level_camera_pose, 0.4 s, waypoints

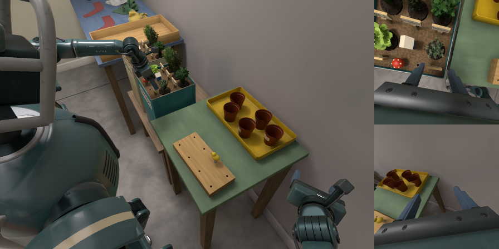R 325 566 266, 46 50 74, 84 2 -54, 82. L -189 618 806, 25 96 13, 44 0 -90, 59. Base. Camera 770, -4 75 66, 100 5 0
R581642317546550574584502446082 L453654452525596513544500410059 B500500500

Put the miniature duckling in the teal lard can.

L465650436526596506519501402059
